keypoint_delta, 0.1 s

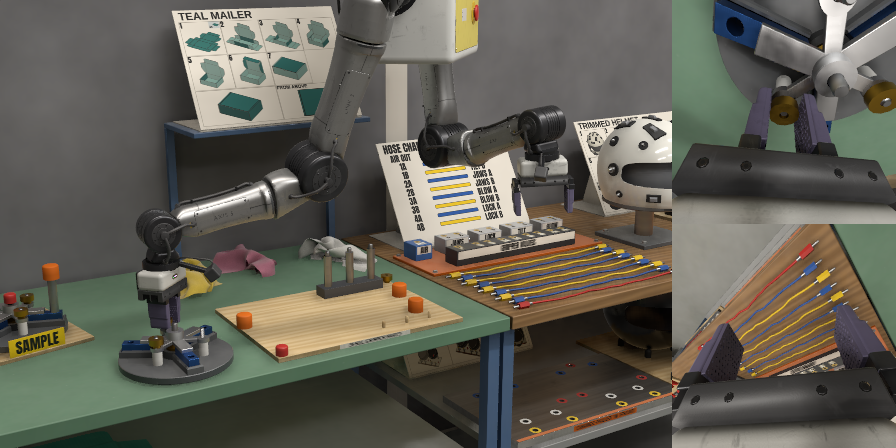R 423 451 1875, 6 100 3, -100 5 5, 94. L -335 601 1650, 1 100 0, -33 0 -94, 27. Base. Camera 672, 0 25 97, 100 2 0

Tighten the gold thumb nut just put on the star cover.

R500500500 L500500500498500508502500492 B500500500
